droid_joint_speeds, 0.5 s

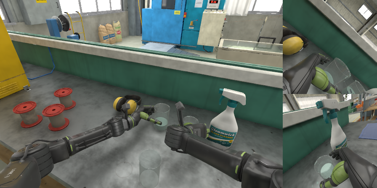R joints 78 -8 -103 58 -157 80 -12, 665 74 73, 73 32 -61, 41 -91 0, 87, tips 15 -5 124, 22 98 126, 4 97 126, -13 98 122, -28 98 106. L joints 43 47 -55 75 0 1 143, 669 238 76, 49 -85 -21, -87 -50 -1, 96, tips 15 12 123, 21 -102 125, 4 -106 126, -13 -105 122, -28 -103 103. Torso joints 419. Camera 105 43 561, 76 38 -52, 45 -89 0

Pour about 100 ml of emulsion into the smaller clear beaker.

[0.38, 0.30, 0.05, 0.82, 0.29, 0.45, 0.10, 0.00, 0.002, -0.016, -0.002, 0.000, 0.016, -0.002, 0.000, 0.017, 0.000, 0.000, 0.018, 0.000, 0.000, 0.013, -0.008, 0.43, 0.53, -0.43, 0.40, 0.25, -0.05, 0.23, 0.00, 0.000, 0.000, 0.000, 0.000, -0.003, -0.001, 0.000, 0.000, 0.000, 0.000, 0.000, 0.000, 0.000, 0.000, 0.000, 0.000]
